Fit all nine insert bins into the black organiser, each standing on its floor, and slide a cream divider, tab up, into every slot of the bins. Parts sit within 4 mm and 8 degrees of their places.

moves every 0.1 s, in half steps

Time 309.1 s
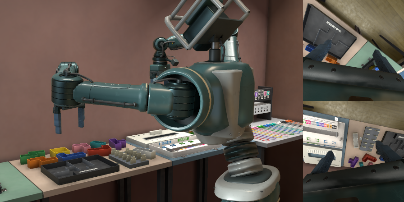C509 R509557656500600500449500414110e582492660 L424581578500600499450499413110e439535505

hold
B501500497
B503501489
B505501478
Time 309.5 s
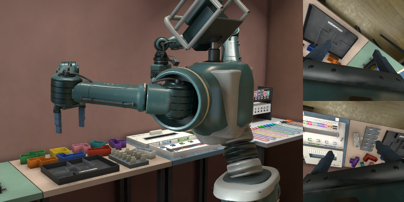C509 R510557657500600500447500415110e583492660 L424581581500600499448499414110e438535507

B508501466
B510502456
B512502447
B514502440
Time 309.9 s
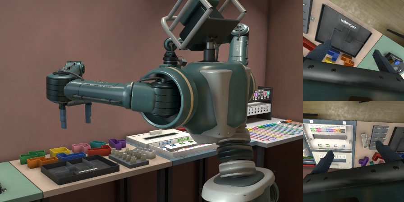C509 R522557664500600500436500423110e594492657 L426581601500600499436499423110e430535524

B516503434
B517503428
B517503424
B518503423
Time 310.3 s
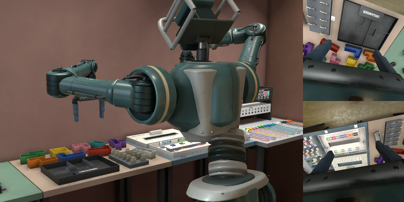C509 R543557672500600500420500439110e610492649 L435581632500600499421499439110e422535554

B518503423
B518502424
B517502426
B516502432
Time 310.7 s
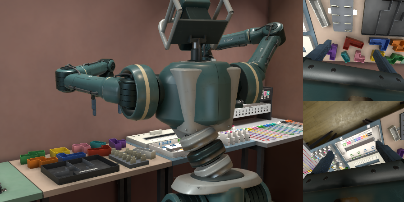C509 R562557674500600500410499457110e626492636 L449581657499600499410499456110e420535588

B514503439
B513503446
B511502455
B508501465
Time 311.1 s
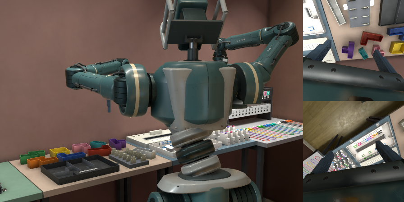C509 R580557673500600500403500474110e635492626 L465581677499600499404499473110e424535613

B505501476
B503501487
hold
hold
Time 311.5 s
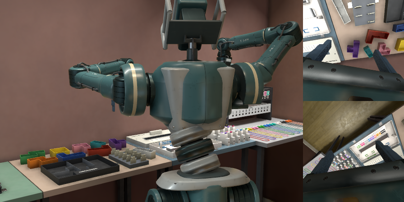C509 R583557673500600500403500477110e637492622 L468581680499600500403499476110e426535619

hold
hold
hold
L497506505500498500460
L493516515500496500460
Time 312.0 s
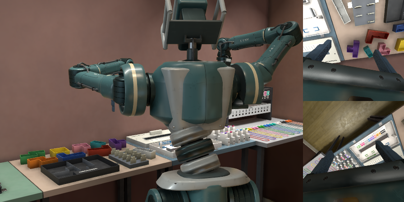C509 R583557673500600500403500477110e637492622 L468582680499600500403499476110e426535619

L482540536500492500460
L471562553500486500460
L467582562500484500460
L467594562500484500460
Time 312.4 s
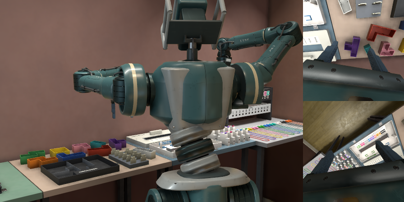C509 R583557673500600500403500477110e637492622 L463594691500600499406499467074e431541623

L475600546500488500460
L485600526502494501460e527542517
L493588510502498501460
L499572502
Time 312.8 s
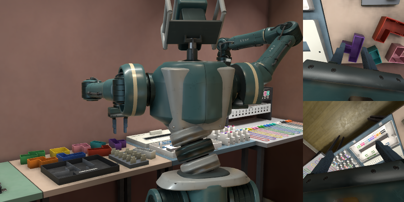C509 R583557673500600500403500477110e637492622 L460615697499600499408499462038e437550627

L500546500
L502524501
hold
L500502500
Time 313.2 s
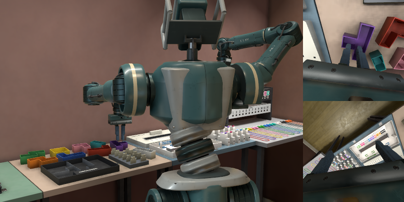C509 R583557673500600500403500477110e637492622 L460621697499600499408499462016e438554627

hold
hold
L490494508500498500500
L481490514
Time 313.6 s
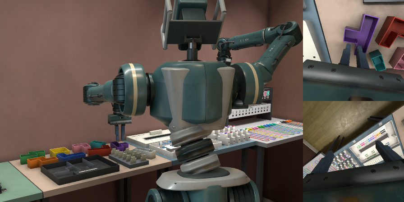C509 R583557673500600500403500477110e637492622 L459621698499600499408499461016e438553627

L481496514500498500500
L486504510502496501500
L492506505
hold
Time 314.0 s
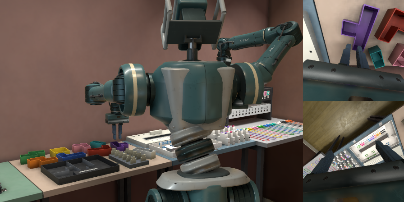C509 R583557673500600500403500477110e637492622 L456621700499600500409499459016e440554628

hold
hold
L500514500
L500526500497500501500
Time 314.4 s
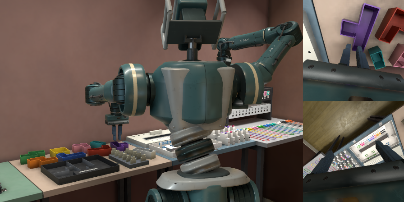C509 R583557673500600500403500477110e637492622 L456623700499600500409499459016e440554628

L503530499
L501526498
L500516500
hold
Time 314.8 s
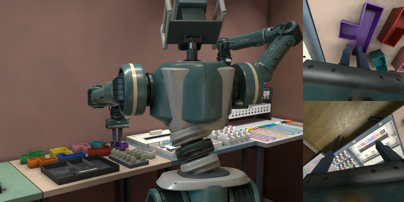C509 R583557673500600500403500477110e637492622 L456627700499600499409498459016e442557629

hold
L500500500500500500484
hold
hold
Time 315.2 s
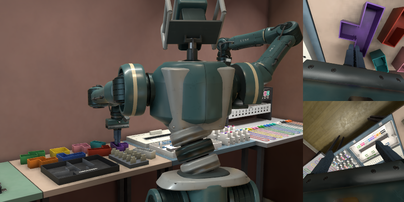C509 R583557673500600500403500477110e637492622 L456627700499600499409498459002e443557629

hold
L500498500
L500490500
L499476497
